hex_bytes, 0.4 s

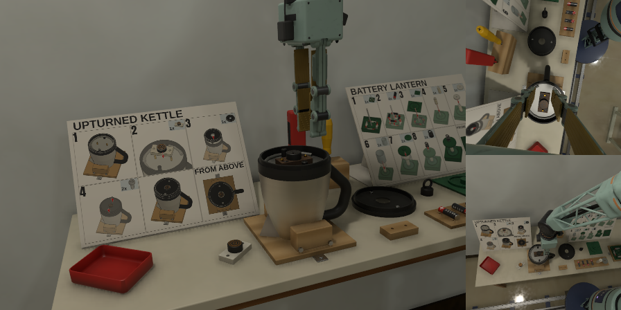R 152 186 801, 1 100 1, 29 1 -96, 46. Camera 1194, -2 29 96, 100 7 0

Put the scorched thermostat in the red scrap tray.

61B85E944800800800BDA
